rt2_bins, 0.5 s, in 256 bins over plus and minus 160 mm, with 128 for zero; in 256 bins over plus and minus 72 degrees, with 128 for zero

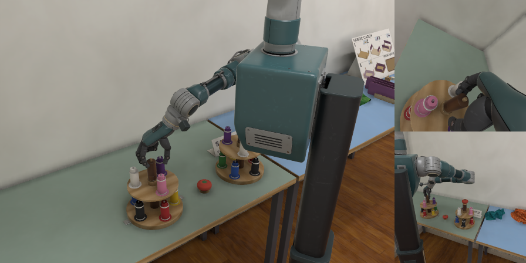R 426 -50 209, -1 1 -100, 81 58 0, 47, tips 15 18 125, 24 76 125, 8 84 127, -10 40 66, -21 39 59. Base. Camera -109 793 885, 36 -79 -50, -91 -41 -1

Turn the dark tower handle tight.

0 121 101 128 128 128 128 145 128 128 128 127 125 128 127 123 127 128 128 128 128 128 128 128 128 128
